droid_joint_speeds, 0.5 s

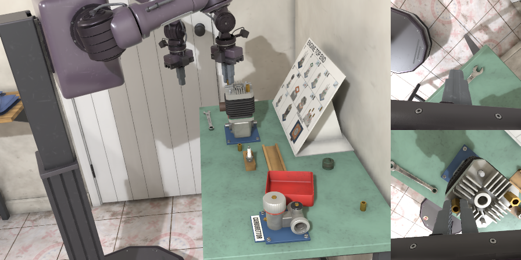R joints 101 3 -111 74 -73 16 143, 518 21 207, 0 0 -100, 32 -95 -1, 12. L joints 107 53 -126 112 -65 1 -109, 426 252 151, 0 0 -100, 97 25 0, 0. Torso joints 811. Base. Camera -99 -1223 755, 31 83 -47, 91 -41 -11

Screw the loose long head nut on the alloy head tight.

[0.12, -0.02, -0.16, 0.08, 0.16, 0.12, -0.71, 0.79, 0.00, 0.00, 0.00, 0.01, 0.00, 0.00, 0.00, 1.00, 0.000, 0.000, 0.000, 0.000]
